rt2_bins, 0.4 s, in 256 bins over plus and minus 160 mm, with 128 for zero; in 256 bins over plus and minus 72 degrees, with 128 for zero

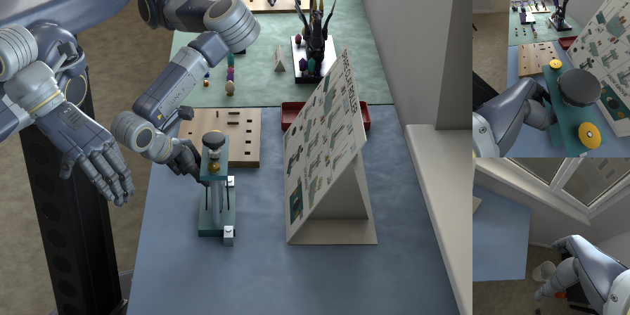R 362 -471 386, 0 0 -100, 100 0 0, 96, tips 15 -12 123, 21 106 124, 4 106 125, -13 107 122, -28 104 102. L 314 -51 103, 57 14 -81, 44 -89 15, 9, tips 15 -29 124, 15 -62 125, 6 -44 71, -10 -41 63, -22 -40 57. Base. Camera 1014 -1256 1100, -38 73 -56, 90 44 -3

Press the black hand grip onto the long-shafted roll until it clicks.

0 128 128 128 128 128 128 0 128 128 128 128 128 128 128 128 128 128 128 128 128 128 128 126 128 128 127 127 128 242 128 128 128 128 128 128 128 128 127 128 128 128 128 128 128 128 128 128
